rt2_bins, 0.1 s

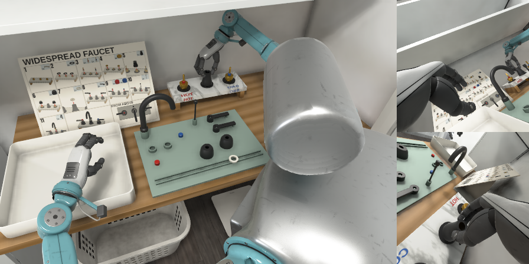R 598 -456 121, 0 0 -100, 52 85 0, 25, tips 16 27 124, 21 66 125, 4 68 125. L 588 109 148, 35 -78 -52, -37 39 -84, 40, tips 15 -19 124, 21 -75 125, 4 -74 125. Base. Camera 81 375 709, 40 -60 -69, -82 -57 2

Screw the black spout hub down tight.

0 128 128 128 128 128 97 229 128 128 128 128 128 128 128 128 128 128 128 128 128 128 128 148 128 128 128 128 128 128 128 128 128 128 128 128
